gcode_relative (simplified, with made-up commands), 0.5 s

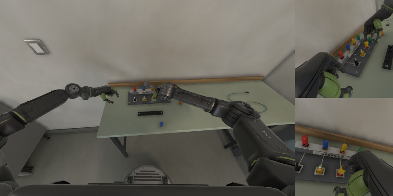R 552 -38 74, 8 31 -95, 97 -23 0, 30, tips 15 15 124, 15 76 125, 7 43 74, -9 40 66, -22 39 60. L 518 219 94, 0 -45 -89, -77 57 -29, 22, tips 15 -21 124, 15 -73 125, 6 -44 74, -10 -40 66, -21 -39 60. Base. Camera 99 2 579, 66 1 -75, 1 -100 0

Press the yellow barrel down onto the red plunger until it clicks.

T1 G91 G1 X-1.0 Y0.0 Z-10.6 A0.0 B0.0 C0.0 S33.3
T1 M100 (index) 0.0 4.4 0.6
